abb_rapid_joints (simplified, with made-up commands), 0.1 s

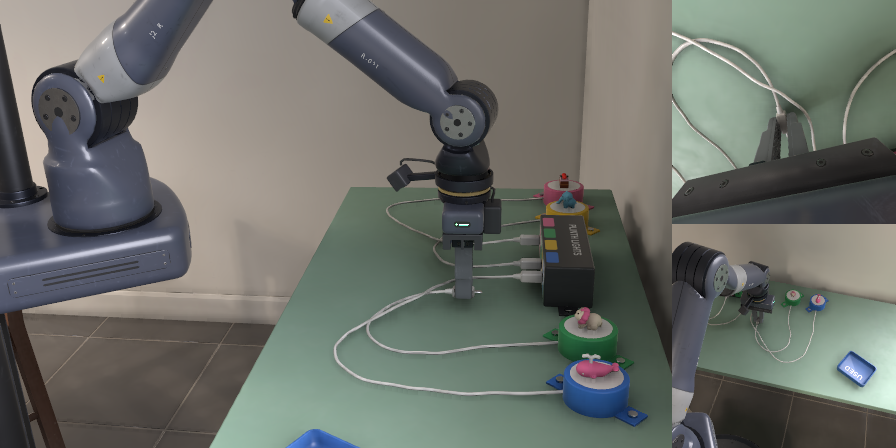R joints 41 56 72 0 53 -10, 464 -348 27, 0 1 -100, 51 86 1, 12. Torso joints 496. Base. Camera 8 -1176 492, 31 88 -37, 93 -35 -6
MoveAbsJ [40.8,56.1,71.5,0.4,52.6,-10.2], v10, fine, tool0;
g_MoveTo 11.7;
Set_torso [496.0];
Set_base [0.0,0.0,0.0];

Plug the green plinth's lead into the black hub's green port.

MoveAbsJ [40.3,55.2,66.4,0.3,58.6,-9.5], v300, fine, tool0;
g_MoveTo 0.0;
Set_base [-0.1,0.0,0.0];
